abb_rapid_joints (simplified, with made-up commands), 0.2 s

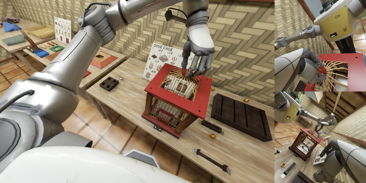R joints 77 101 -72 79 161 -87 -82, 513 -513 326, 6 34 -94, 16 93 34, 36, tips 13 15 134, 16 87 136, 7 47 80, -11 44 72. L joints 96 32 -54 93 136 -90 -61, 479 -74 355, -2 -4 -100, 87 49 -4, 23, tips 16 -35 136, 26 -74 137, 7 -75 139, -11 -82 131. Torso joints 669. Base. Camera 129 21 583, 61 20 -77, 31 -95 0
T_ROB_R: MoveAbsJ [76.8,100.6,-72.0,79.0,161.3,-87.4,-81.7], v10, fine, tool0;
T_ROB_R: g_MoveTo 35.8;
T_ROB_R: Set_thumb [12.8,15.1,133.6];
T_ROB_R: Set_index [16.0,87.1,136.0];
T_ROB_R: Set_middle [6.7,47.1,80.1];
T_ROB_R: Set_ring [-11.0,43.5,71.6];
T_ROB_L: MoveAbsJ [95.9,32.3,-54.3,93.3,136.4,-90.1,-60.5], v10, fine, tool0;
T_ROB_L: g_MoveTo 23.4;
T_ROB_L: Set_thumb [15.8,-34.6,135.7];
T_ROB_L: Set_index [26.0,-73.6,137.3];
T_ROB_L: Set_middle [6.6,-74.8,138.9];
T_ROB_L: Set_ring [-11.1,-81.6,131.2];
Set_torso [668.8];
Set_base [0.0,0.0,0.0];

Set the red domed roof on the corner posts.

T_ROB_R: g_MoveTo 35.6;
T_ROB_R: Set_thumb [13.3,15.1,133.6];
T_ROB_R: Set_middle [6.4,47.1,80.7];
T_ROB_R: Set_ring [-11.0,42.8,71.1];
T_ROB_L: MoveAbsJ [95.8,32.2,-54.3,93.3,136.3,-90.0,-60.5], v10, fine, tool0;
T_ROB_L: g_MoveTo 8.8;
T_ROB_L: Set_thumb [20.4,-56.6,128.7];
T_ROB_L: Set_index [24.8,-62.5,134.7];
T_ROB_L: Set_middle [6.5,-65.1,136.0];
T_ROB_L: Set_ring [-11.1,-82.4,131.1];
Set_base [0.2,-0.1,0.0];
